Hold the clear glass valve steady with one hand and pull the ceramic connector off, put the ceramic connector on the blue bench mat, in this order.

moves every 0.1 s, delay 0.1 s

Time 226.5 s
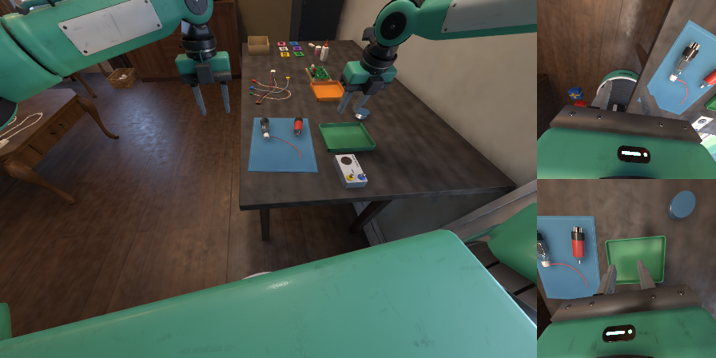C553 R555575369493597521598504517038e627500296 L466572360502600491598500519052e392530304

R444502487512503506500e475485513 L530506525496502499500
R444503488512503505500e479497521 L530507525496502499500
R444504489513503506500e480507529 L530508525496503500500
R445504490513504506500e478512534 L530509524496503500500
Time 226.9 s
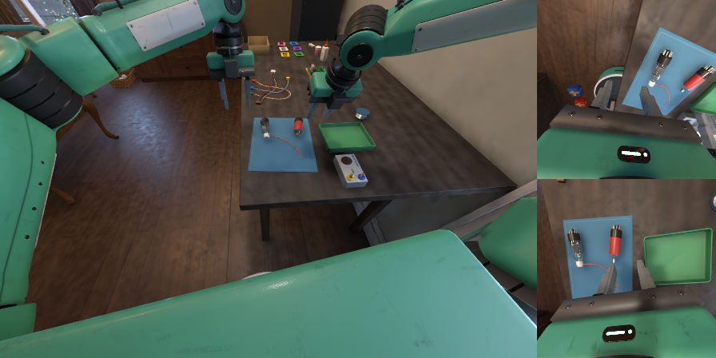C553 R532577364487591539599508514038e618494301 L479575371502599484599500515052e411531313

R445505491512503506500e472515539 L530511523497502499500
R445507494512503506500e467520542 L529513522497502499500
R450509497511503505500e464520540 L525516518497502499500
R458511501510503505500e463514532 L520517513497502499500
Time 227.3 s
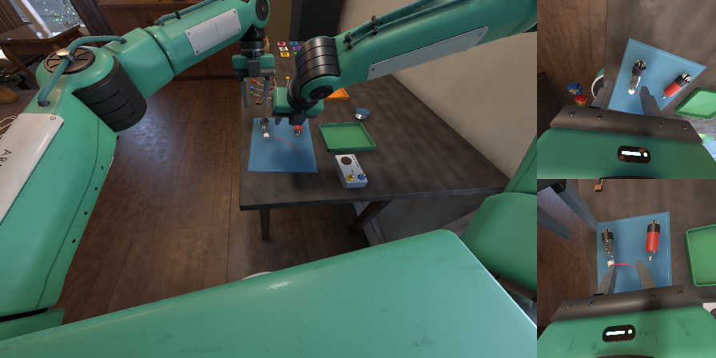C553 R512579361483583553599513511038e606500316 L490579380503598478599500512052e433536317

R472511504508502504500e473511522 L511514506
R484509505505501502500e486516517 L506511501499501500500
R493505504503500501500 L502506499
hold
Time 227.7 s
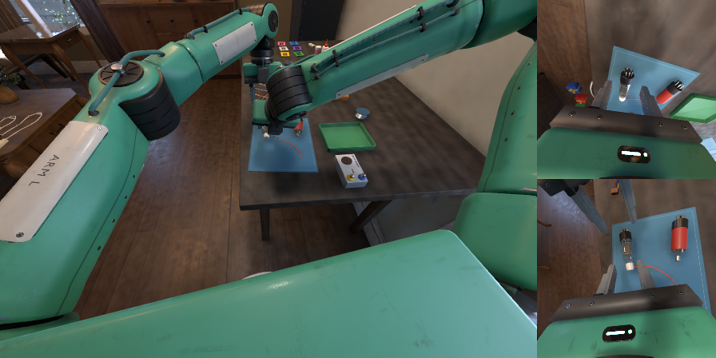C553 R499584362481576562598517509038e595505326 L496586384503597474599500510052e447540318

L498499498
hold
hold
hold
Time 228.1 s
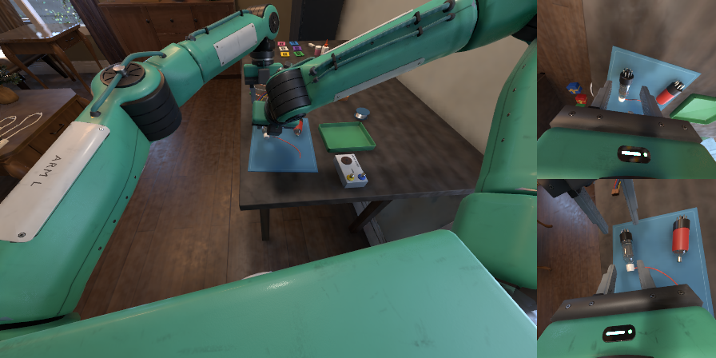C553 R498584363481575563598517510038e594506327 L496586384503597474599500510052e447541318

L499499498
R499498498 L498498497
hold
hold
hold
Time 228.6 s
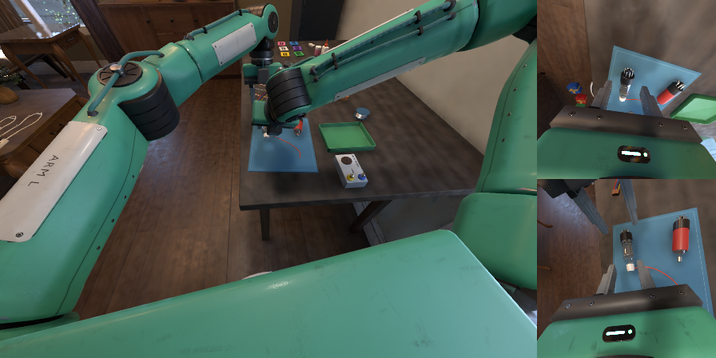C553 R498584363481575563598517510038e594506327 L496586384503597474599500510052e446540318

R499508503500500500496e499511507 L501510496500500500492
R498517506e498519512 L501521495
R498521507e497520513 L500526495
R498517506e497518511 L499522496
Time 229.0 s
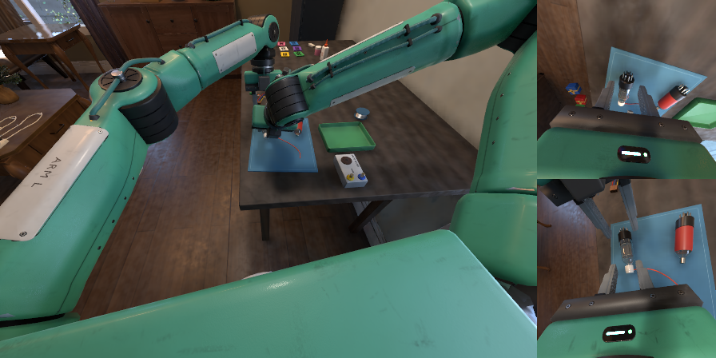C553 R498588364481575563598517510034e594510329 L496591383503597474599500510044e444543319

R499512504 L499515496
R499507502 L499508497
R500502500 L500503498
R499500499
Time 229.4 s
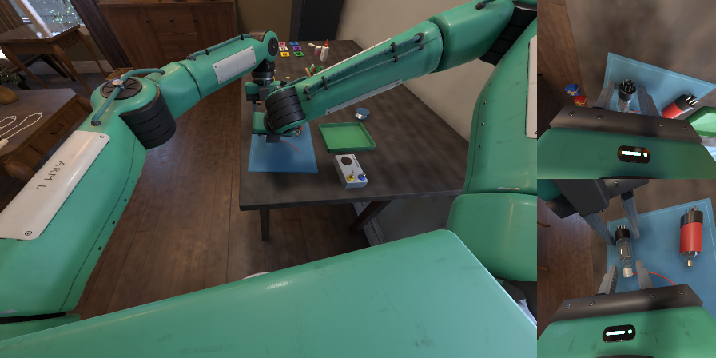C553 R498594366481575563598517510034e593515332 L496598382503597474599500510044e442546319

hold
L499499498500501500479
hold
hold
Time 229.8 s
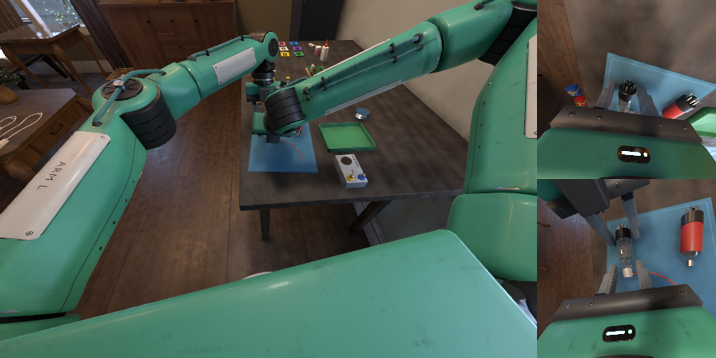C553 R498594367481575563598517510034e593515332 L496599382502596474600500509032e442547319

hold
R500499499500500500477
L499499499501500500492
hold
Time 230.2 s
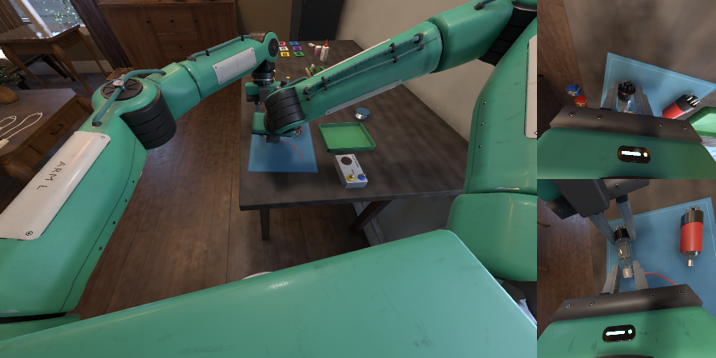C553 R498594367481575563598517510018e593515332 L496599382502597474600500509029e442547319

hold
hold
R499499499500500500492
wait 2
R499500497
R500500495
R500500492
R500500489 L500499499500499500500
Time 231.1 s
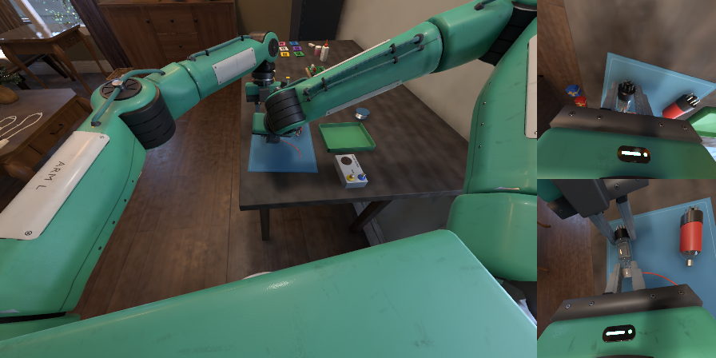C553 R498594366480575563598518510017e593515332 L496599381502597474600500509029e441547319

R500500485
R500500483
R501498484500500498500e500505502
R501497483500500497500e499509504 L499499499
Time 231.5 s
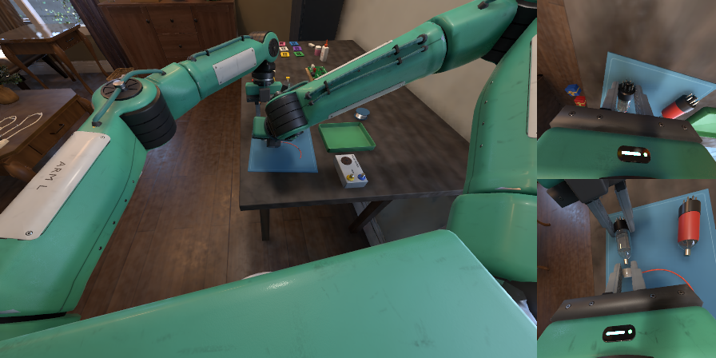C553 R498594362480575563598517510017e593514332 L496599382502597474600500510029e442547319

R501498484500501496500e498513507
R500499486500500496500e497515508
R500502489500500497500e496515507
R500503493501500498500e498512506
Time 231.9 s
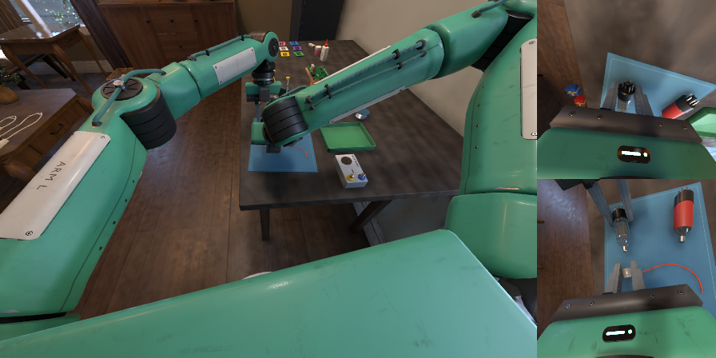C553 R499594356484576563599513509017e593518334 L496599382502597474600500510029e442547319

R500503496e499509504
R500502498e499506502
hold
hold
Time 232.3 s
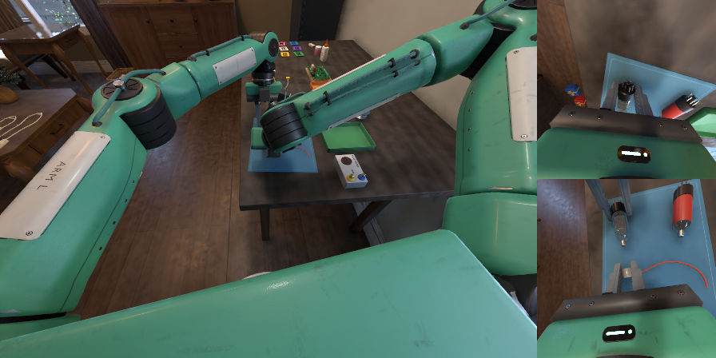C553 R499595354486576563599511510017e592522336 L496599382502597474600500510029e442547319

R499500499500500500519 L499499499500500500523
hold
hold
hold
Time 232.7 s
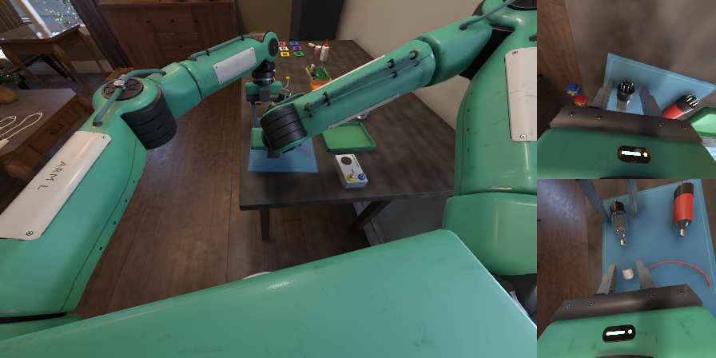C553 R499595354486576563599511509036e592522336 L496599382502597474600500510052e442547319

R500497499 L500497498
R500489498 L500489498
R499479497 L500479498
R499468494e502473487 L499468498
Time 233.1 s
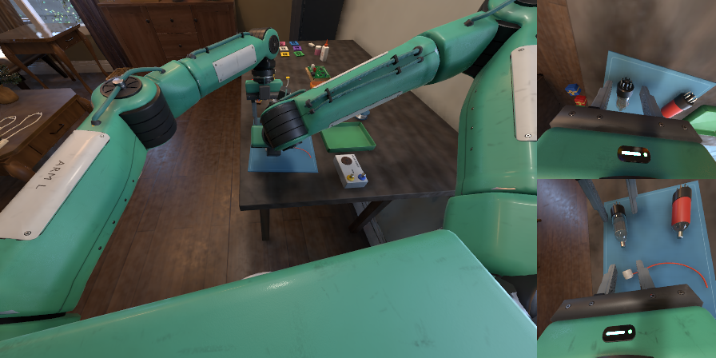C553 R499593353486576563599511509036e593521335 L496596382502596474600500510052e442546319

R500460491500500499540 L499461498501500500538
R500458487500500499540 L499459497
R501462486500500500540 L499462498500500500500
R501472489 L499471498
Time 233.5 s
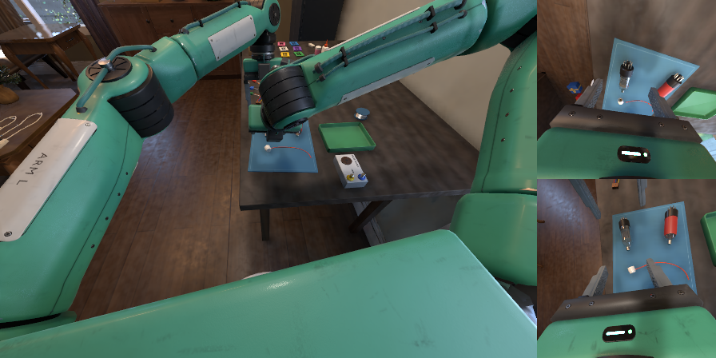C553 R499577350486576563599510510083e594509329 L496580382502597475600500510090e444539318

R500481493e504495495 L500481498
R499490496 L499491499
hold
hold
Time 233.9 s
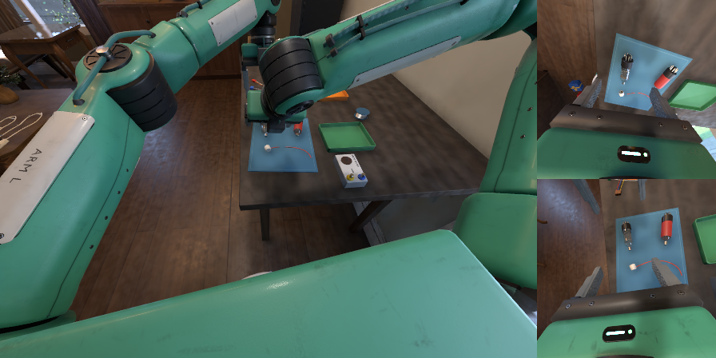C553 R499570347486576563599510510091e596505326 L496573382502597474600500510090e448535317

L499499498
hold
hold
hold
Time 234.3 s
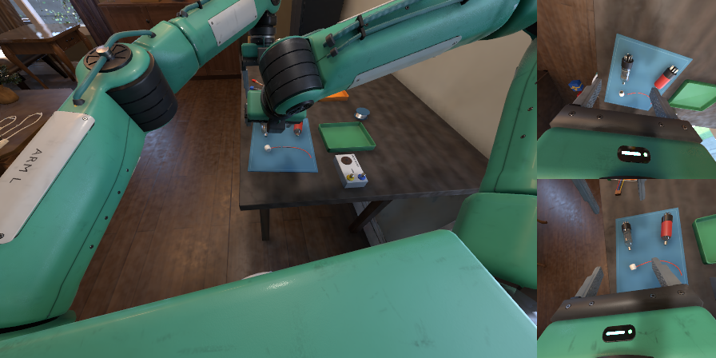C553 R499570347486576563599510510091e596505326 L496573382502597474600500510090e448535317

hold
hold
hold
hold
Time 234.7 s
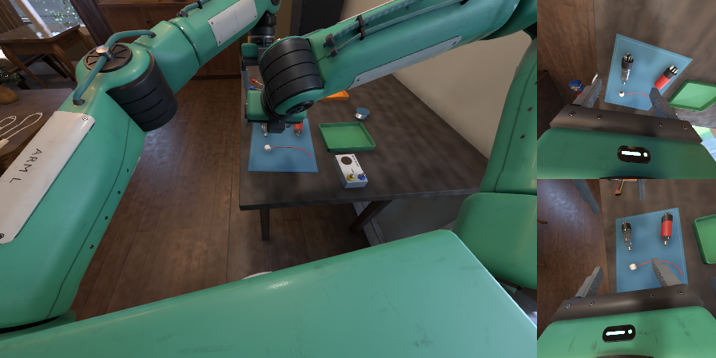C553 R499570347486576563599510510091e596505326 L496573382502597474600500510090e448535317

done
